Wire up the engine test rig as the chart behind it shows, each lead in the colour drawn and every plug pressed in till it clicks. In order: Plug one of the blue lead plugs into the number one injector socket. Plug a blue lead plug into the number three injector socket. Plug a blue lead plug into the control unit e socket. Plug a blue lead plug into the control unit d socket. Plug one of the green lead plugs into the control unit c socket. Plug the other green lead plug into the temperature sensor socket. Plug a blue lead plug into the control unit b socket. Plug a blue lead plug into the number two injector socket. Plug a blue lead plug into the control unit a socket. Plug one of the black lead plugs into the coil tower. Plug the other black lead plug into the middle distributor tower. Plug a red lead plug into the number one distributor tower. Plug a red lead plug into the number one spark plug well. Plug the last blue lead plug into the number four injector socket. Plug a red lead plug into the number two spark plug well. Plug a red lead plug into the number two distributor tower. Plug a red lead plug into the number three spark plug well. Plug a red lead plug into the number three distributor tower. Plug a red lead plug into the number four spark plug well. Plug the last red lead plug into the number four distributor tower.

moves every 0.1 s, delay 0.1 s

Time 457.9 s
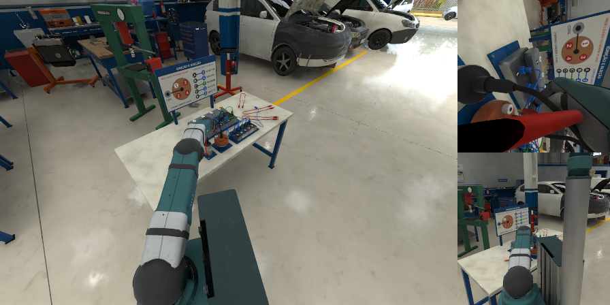C545 R480667477550578538441498581003t516533624i516558626m507545562e469596352 E397545

hold
hold
hold
hold
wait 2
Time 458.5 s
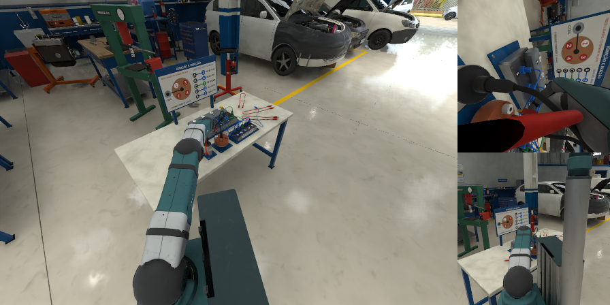C545 R480667477550578538441498581003t516533624i516558626m507545562e469596352 E397545

hold
R500506500
R500511500
R500511500
R500507500
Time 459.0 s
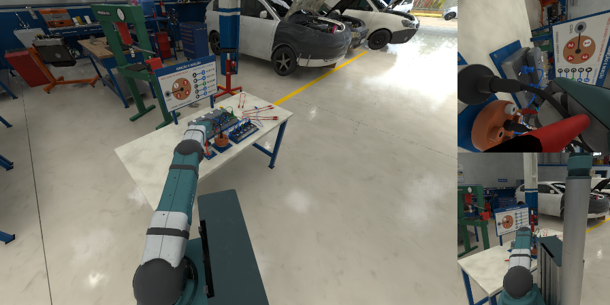C545 R481670477550578538441498581003t516533624i516558626m507545562e469598353 E397545

R499505500
R499505500
R500505500
R500505500
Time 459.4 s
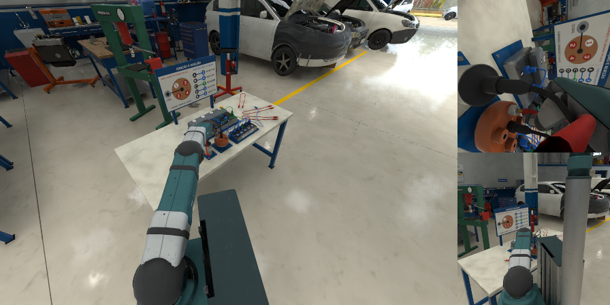C545 R480672477550578538441498581003t516533624i516558626m507545562e469599353 E397545

R500505500500500500500
R500506500
Rt501517495i503483494
Rt502519494i504480492
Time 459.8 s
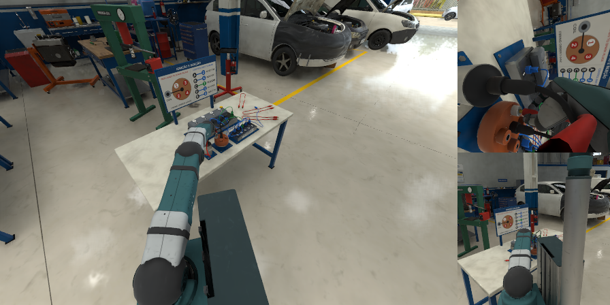C545 R480674477550578538441499581003t515533624i516558626m507545562e469600353 E397545

Rt502522492i504477490
Rt503525490i503473488
R501503500t503527488i501471485
Rt504529488i505470485
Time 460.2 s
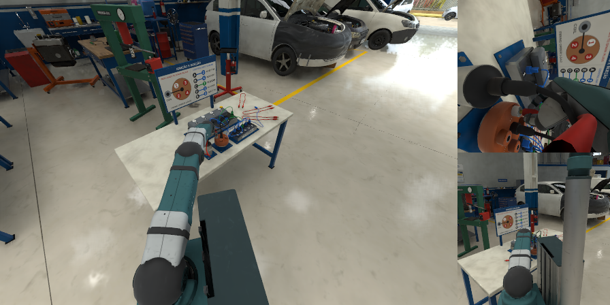C545 R480674477550578537441499581002t514534624i516558626m507545562e469600353 E397545

Rt504529487
Ri505470485
hold
hold
